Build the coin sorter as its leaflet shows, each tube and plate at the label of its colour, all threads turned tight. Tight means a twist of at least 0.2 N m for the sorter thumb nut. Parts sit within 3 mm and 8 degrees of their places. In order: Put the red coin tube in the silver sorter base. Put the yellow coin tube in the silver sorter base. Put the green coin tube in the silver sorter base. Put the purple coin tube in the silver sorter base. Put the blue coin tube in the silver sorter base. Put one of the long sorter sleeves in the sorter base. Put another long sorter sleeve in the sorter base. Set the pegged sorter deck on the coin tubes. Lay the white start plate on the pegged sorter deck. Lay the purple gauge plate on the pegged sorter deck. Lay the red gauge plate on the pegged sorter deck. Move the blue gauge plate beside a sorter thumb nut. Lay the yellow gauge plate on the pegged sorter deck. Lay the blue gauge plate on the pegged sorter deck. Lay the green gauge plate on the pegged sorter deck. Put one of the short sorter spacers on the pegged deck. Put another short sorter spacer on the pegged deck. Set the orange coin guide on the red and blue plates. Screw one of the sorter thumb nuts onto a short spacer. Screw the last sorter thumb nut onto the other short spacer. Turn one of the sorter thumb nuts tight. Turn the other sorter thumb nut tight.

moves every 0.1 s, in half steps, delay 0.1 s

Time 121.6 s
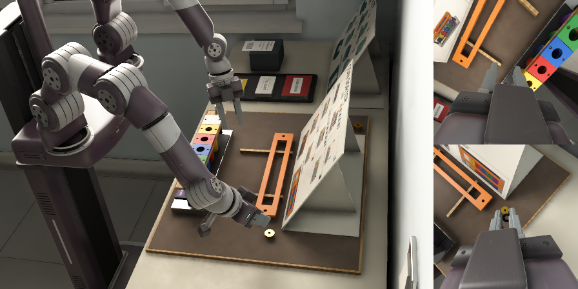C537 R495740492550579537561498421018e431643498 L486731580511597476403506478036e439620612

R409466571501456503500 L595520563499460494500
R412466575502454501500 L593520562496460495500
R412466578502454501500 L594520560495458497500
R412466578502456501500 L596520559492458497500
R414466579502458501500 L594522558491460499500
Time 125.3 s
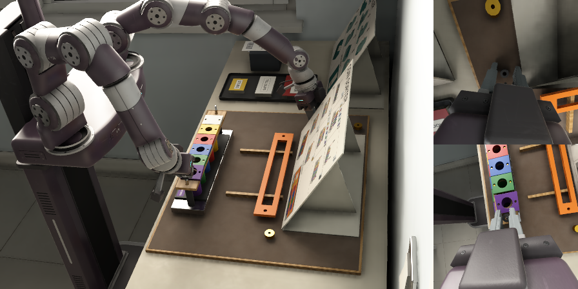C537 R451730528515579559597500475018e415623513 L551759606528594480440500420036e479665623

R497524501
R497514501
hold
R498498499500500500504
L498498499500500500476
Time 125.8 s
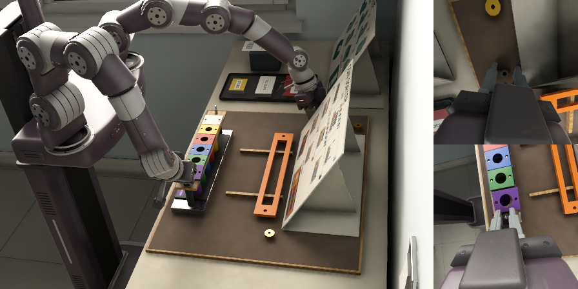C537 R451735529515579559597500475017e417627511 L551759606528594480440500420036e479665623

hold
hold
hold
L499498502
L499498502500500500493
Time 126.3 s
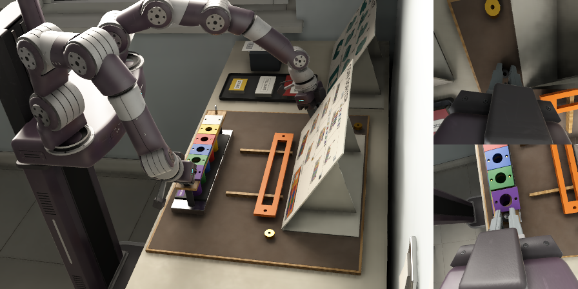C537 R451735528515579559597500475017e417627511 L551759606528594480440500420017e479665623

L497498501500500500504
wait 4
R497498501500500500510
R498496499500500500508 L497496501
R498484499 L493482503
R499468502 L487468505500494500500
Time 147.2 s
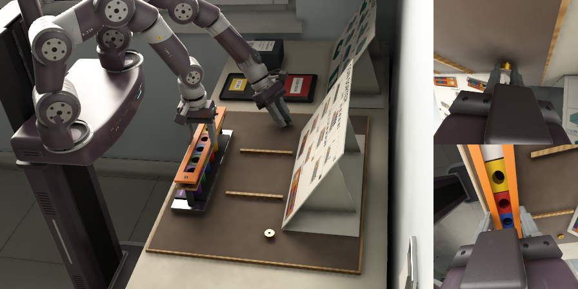C537 R461735567502600501597499475057e424619554 L525758611542580458570500571024e456658632

R496500495
R499500494
R501500496
R502502497
R501504498
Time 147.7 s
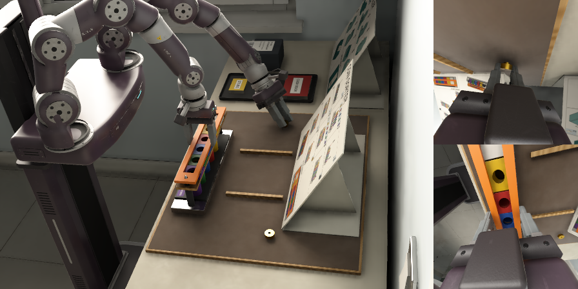C537 R461735566501600501597499476057e424619553 L525758611543580458570500571024e456658632

R497506501 L499498497500500500510
R496508499 L498498499500500500508
L498498499
hold
hold
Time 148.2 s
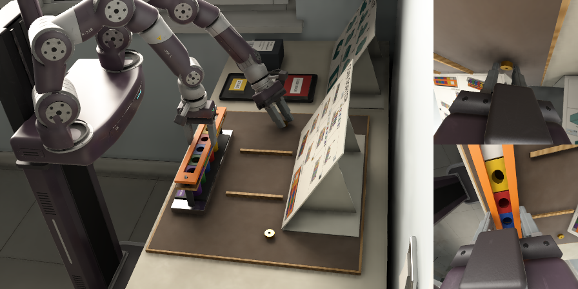C537 R462735566502600501597499475057e424619553 L525758611542580458570500571032e456658632

L498490499503500502500
L497484501508502506500
L497484501520506516500
L494488501531508526500
L495488504536508532500
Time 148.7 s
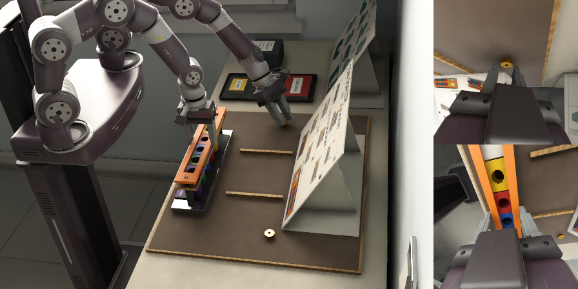C537 R461735566502600501597499475057e424619553 L524756611537585463572499570032e459653631

L493488503538510533500
L493490503538510533500
L494490505537508531511
L495492507530506523500
L498494503519504515500
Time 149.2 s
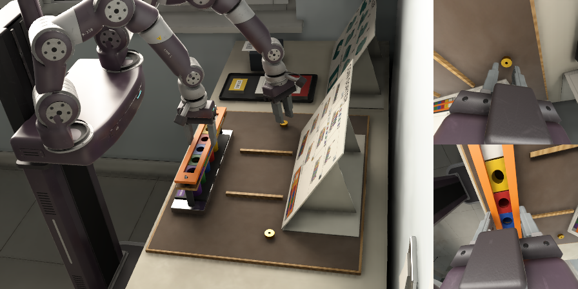C537 R462735566502600501597499475057e424619553 L523753612508599491577500563034e473645622

hold
L500498500503500502500
hold
hold
hold
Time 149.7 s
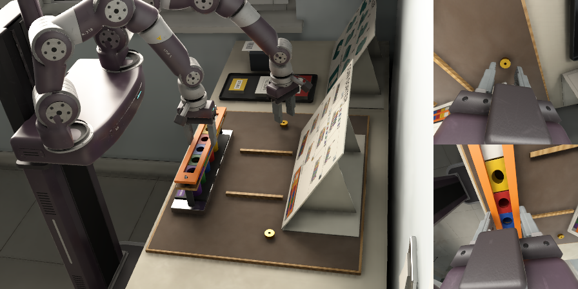C537 R462735566502600501597499475057e424619553 L523753612500600500578500562043e474647619

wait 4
R497500498 L494514501
R497496498 L492528502
R498494499 L494532501
R497494501503502499500 L497526501
L497516501
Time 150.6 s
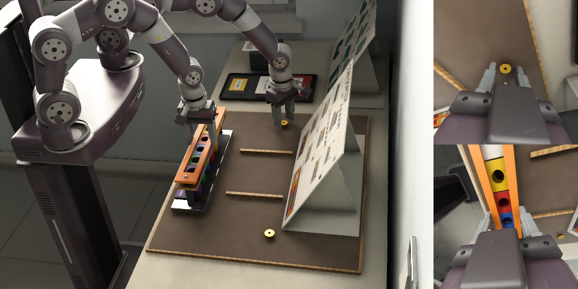C537 R462734566502600502597499475057e424619553 L523758613500600500578500562043e475650619

hold
R501502498
R503504499
R502504501
R499502504
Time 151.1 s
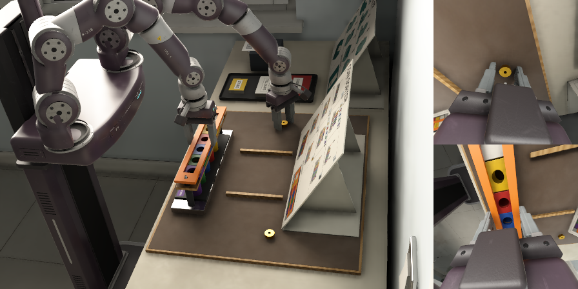C537 R462734566501600502597500475057e424619553 L523760613500600500578500562043e476652619

R495500504
R492500502
R491500499
R493500495503500499500
R496500492
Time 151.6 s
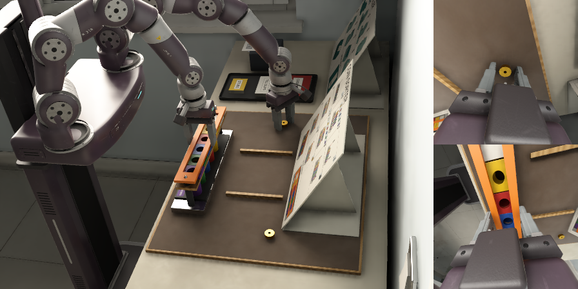C537 R461735567502600502597499475057e424619553 L523760613500600500578500562043e476652619

R500500493 L497498498
R502500497
R504502498
R500504500
R497506501
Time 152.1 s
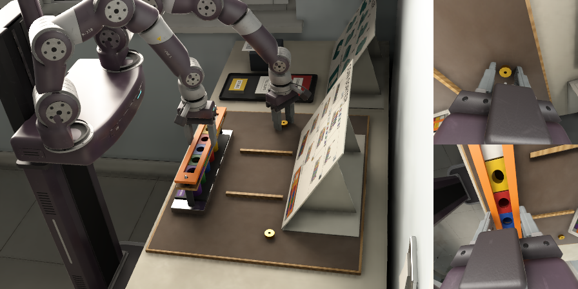C537 R462735566501600503597499475057e424619553 L522760613500600500578500562043e476652619

R496508499
L498498499500500500474
hold
hold
hold
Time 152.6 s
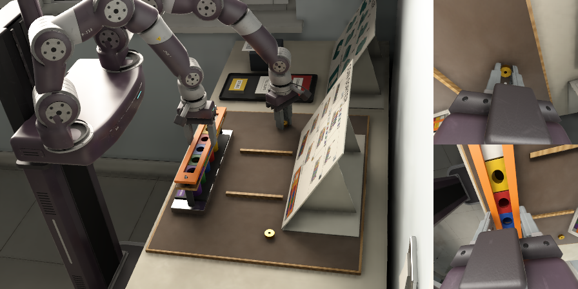C537 R462735566502600503597499475057e424619553 L522760613500600500578500562023e476652619

hold
L500498500500500500490
hold
hold
Le506490499
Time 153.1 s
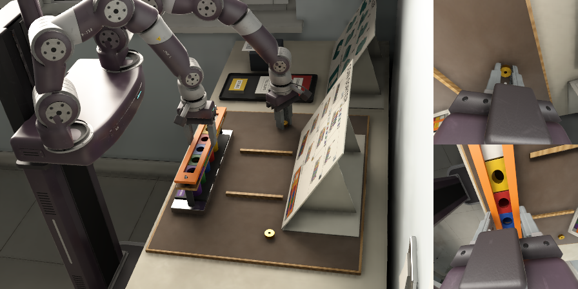C537 R462735566502600503597499475057e424619553 L523760613500600500578500562023e476652619

hold
hold
hold
hold
R496486499
R497466498
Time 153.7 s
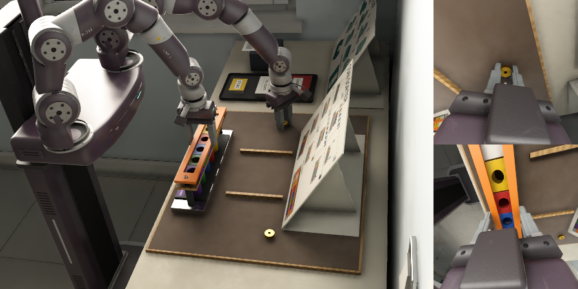C537 R462735566502600503597499475057e424619553 L523760613500600500578500562023e476652619

R501456498
R507460497
R535474492
R563490486
R585514479497500501500 L498498499
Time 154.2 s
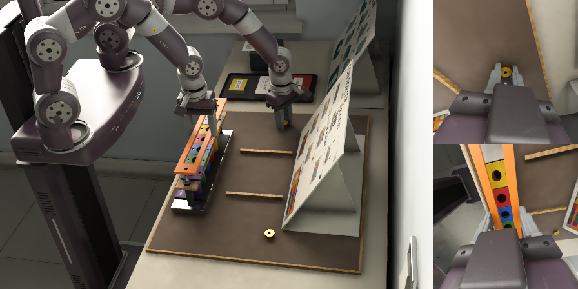C537 R466726565502600503597499475057e424616551 L523760613500600500578500562023e476652619

R592536476496500499500
R582560476
R564578481497500498500
R538592487
R516594494
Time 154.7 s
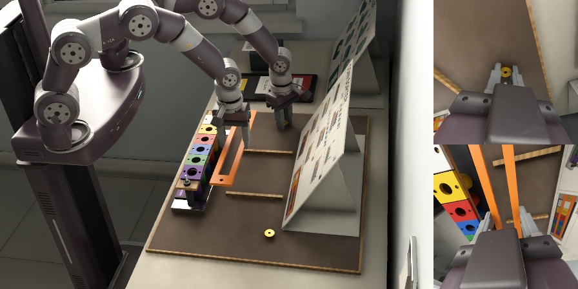C537 R486738560500600500597500475057e439630550 L523760613500600500578500562023e476651619

R504576498
R498552499
R496526499
hold
hold
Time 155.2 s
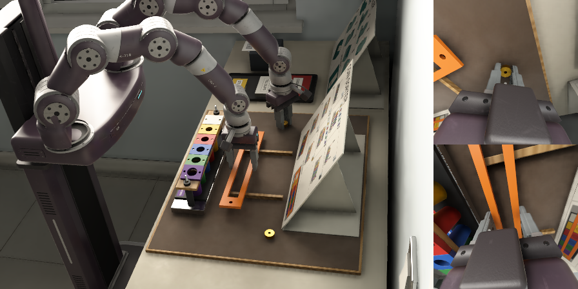C537 R489755559501600500597499475057e445643551 L523760613500600500578500562023e476651619

hold
hold
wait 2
R497498501506500499500
R497500501509498497500
R496502499
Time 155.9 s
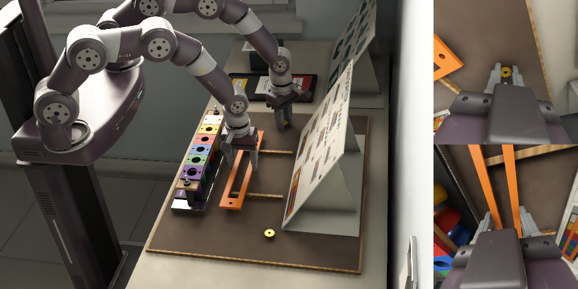C537 R488756560502600502597499475057e445643551 L523760613500600500578500562023e476651619

R498504499503500499500
R498508499
R498510499
R496508499
hold
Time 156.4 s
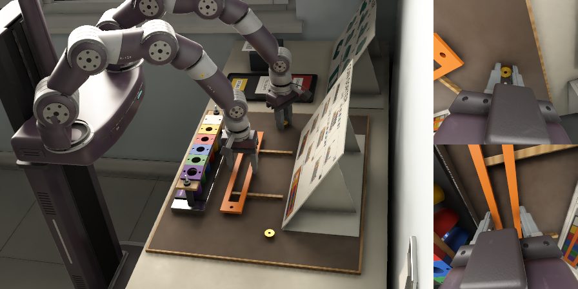C537 R488758560502600504597499476057e446645550 L523760613500600500578500562023e476651619

hold
R498498499
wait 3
R498498499500500500510
R497496498500500500508
R497486498
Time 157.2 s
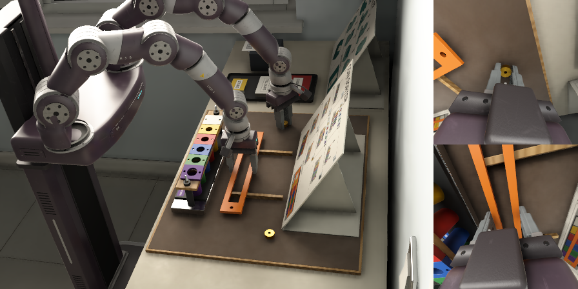C537 R488758560502600505597499476065e446645550 L523760613500600500578500562023e476651619

R497472498
R496446495
R494424488
R483416471
R474418453497502501509
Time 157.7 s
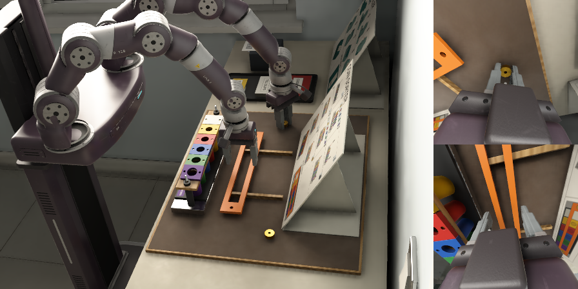C537 R488748558502600505597499476065e442637548 L523760613500600500578500562023e476651619

R467430436
R456444426496502502500
R441454430
R426460442496502502500
R414470460
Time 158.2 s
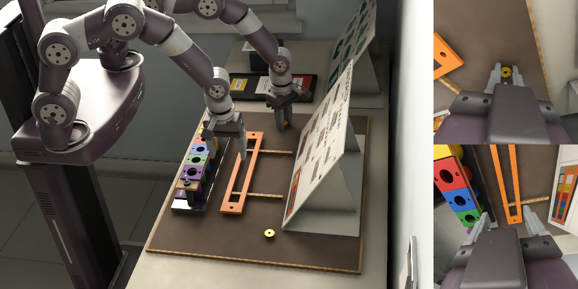C537 R478731543502600503597498474074e431621540 L523760613500600500578500562023e476651619

R408478475496502502500
R415488485
R431500491498500503500
R459514496498500503500
R481522496
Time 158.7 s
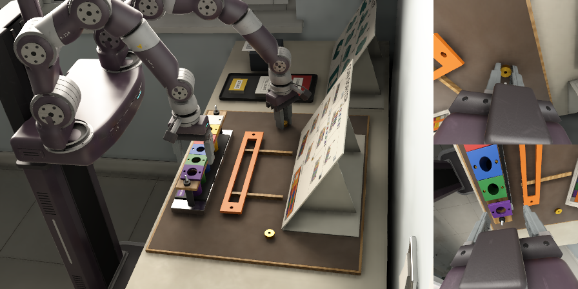C537 R457726536502600500596498473074e417611537 L522760613500600500578500562023e476651619

R494514498
hold
hold
hold
hold
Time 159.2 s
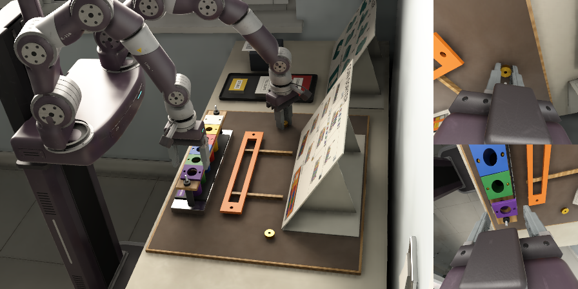C537 R455729536501600500596499473074e418613537 L523760613500600500578500562023e476651619

hold
hold
hold
R499500502
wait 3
R497506498512500496500
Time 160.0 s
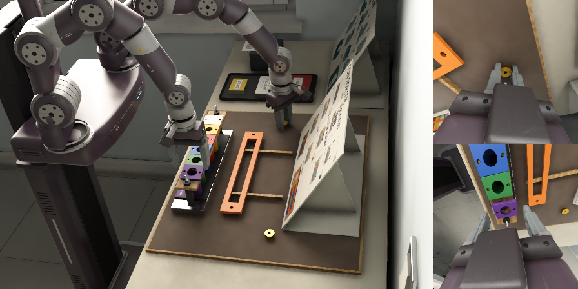C537 R455729536500600500596499473074e418613537 L523760613500600500578500562023e476651619

R497514498523498494500
R496518495525498493500
R498518496522498493500
R498518499513498495500
R499514502
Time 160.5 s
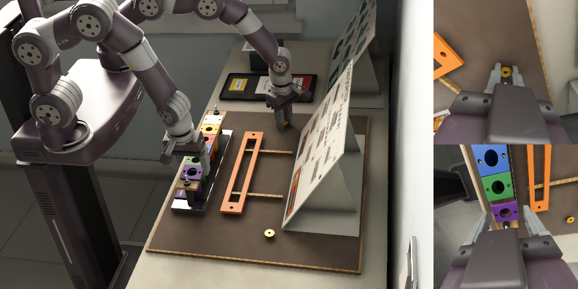C537 R455734535505598518597500474074e418616531 L523760612500600500578500562023e476651619

R498508503
R499504502
R497502501
hold
hold
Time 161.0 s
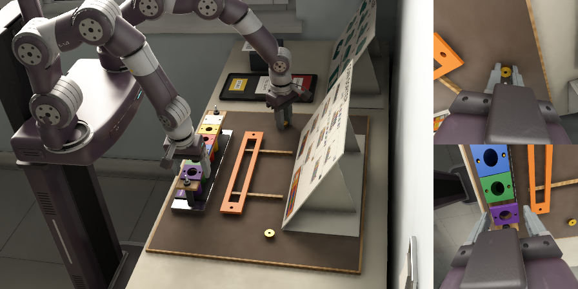C537 R455736536505598518597499475074e419618531 L523760613500600500578500562023e476651619

R499500502500500500474
hold
R498498499
hold
hold
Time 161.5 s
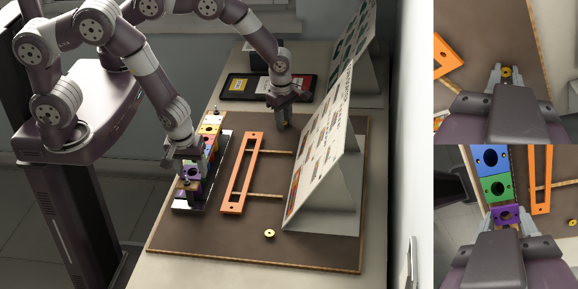C537 R455736536505598518597499475056e419618531 L523760613500600500578500562023e476651619

R496492502492500502500
R495486504482500505490
R494486508475498507500
R494490508474498506500
R495494507483500503500
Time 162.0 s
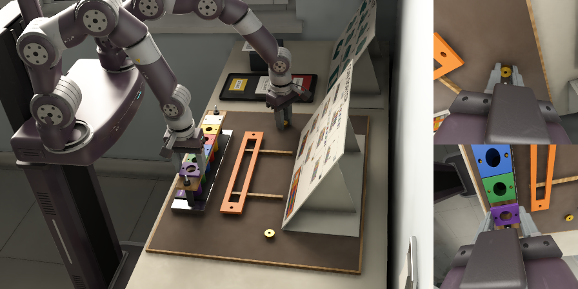C537 R454734537502600505597499476056e421615535 L523760613500600500578500562023e476651619

hold
hold
R498498499500500500500
R498498499
hold
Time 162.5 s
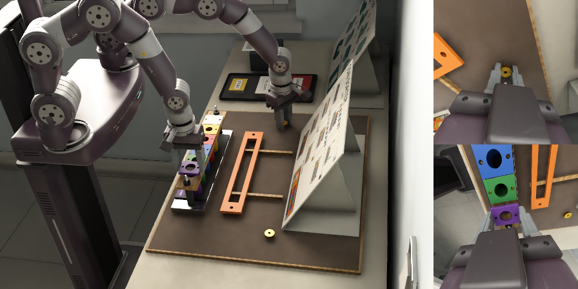C537 R454733537501600500597499476056e421614538 L523760613500600500578500562023e476651619

hold
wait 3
R497504501497500501500
R496510502
R499512502497500501500
R497514501
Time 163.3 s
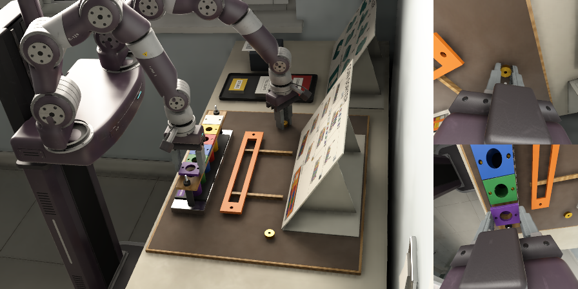C537 R454735537500600499597499476056e422615538 L523760613500600500578500562023e476651619

R497512501
R498508499
R498504499
hold
R497500501
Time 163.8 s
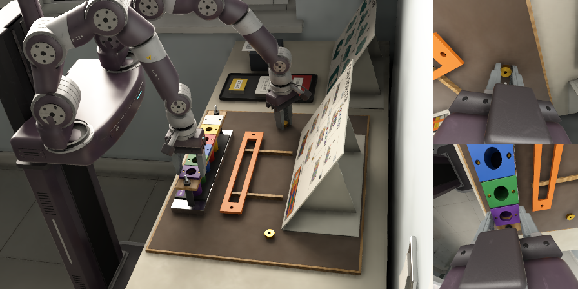C537 R454737537500600498597499475056e424617538 L523760613500600500578500562023e476651619

hold
hold
R497500501500500500519
R497496501
R500486500
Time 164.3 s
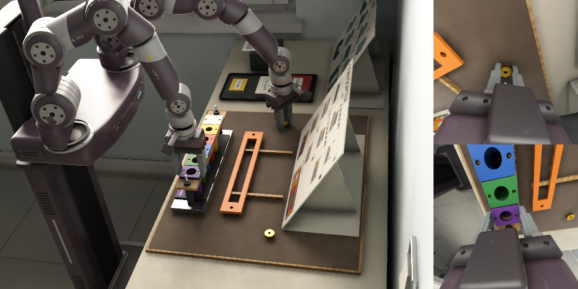C537 R454737538500600498597499475072e424617539 L523760613500600500578500562023e476651619

R505474503
R521470515
R542472527
R565482540
R580492550503500499500
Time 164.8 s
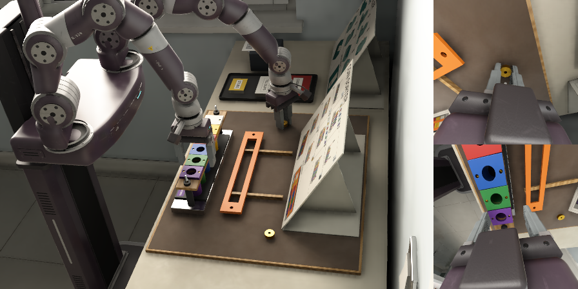C537 R461731542500600497597499475075e423615540 L522760613500600500578500562023e476651619

R583498555
R583504555
R578522552
R571542544504498498500
R550562532
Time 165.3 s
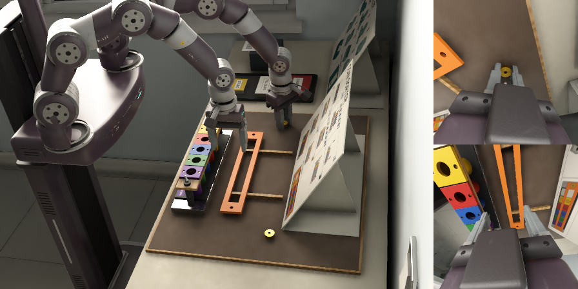C537 R482734556500600498597500476075e435623548 L523760613500600500578500562023e476651619

R529574518502500497500
R512562508
R502540501
R497520498
R497506498
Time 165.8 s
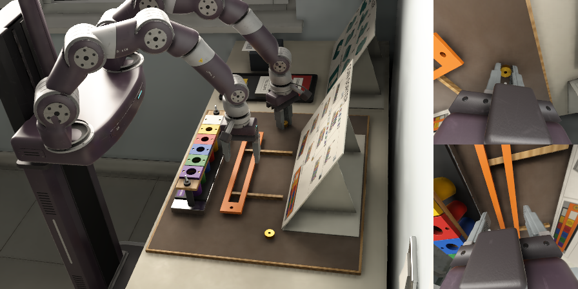C537 R489749560500600500597500476075e444637551 L523760613500600500578500562023e476651619

hold
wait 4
R498506499
R497518501
R496530499
R497534501500500500500
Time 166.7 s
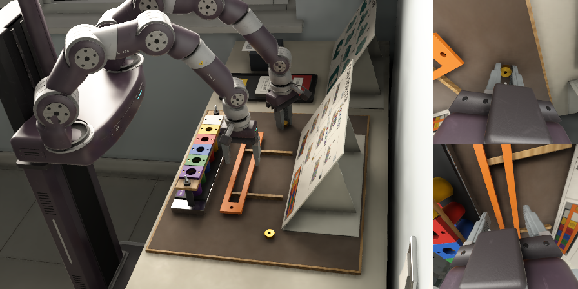C537 R488751560501600500597499476075e445640551 L523760613500600500578500562023e476651619

R498530499
R498520499
hold
hold
R498498499500500500475
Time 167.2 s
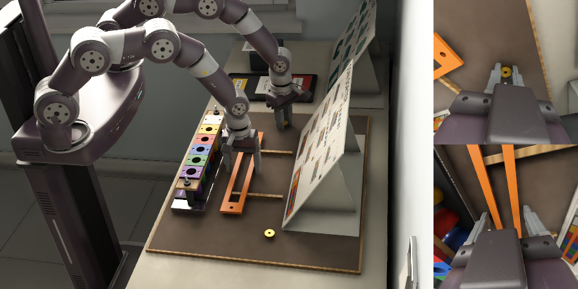C537 R488758560500600500597499476075e447645552 L523760613500600500578500562023e476651619

hold
hold
hold
R496496499
R496484499
R498464499500500500490
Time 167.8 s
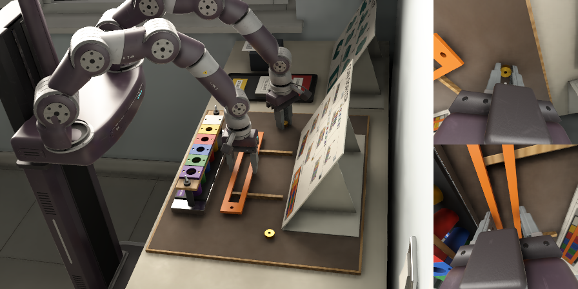C537 R488758560500600500597500476057e447645552 L523760613500600500578500562023e476651619

R500432500
R493406500
R475396505
R453402511500500500500
R426424519
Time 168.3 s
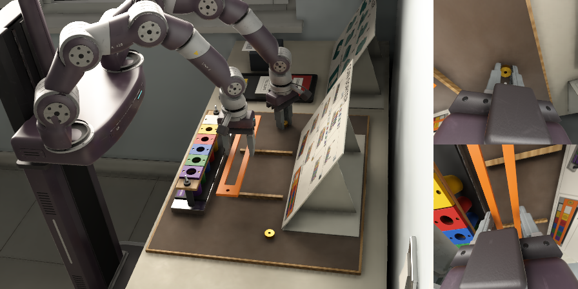C537 R486739560501600500597499476057e440630551 L523760613500600500578500562023e476651619

R409448522
R405466522
R416478520
R440496512
R468508507
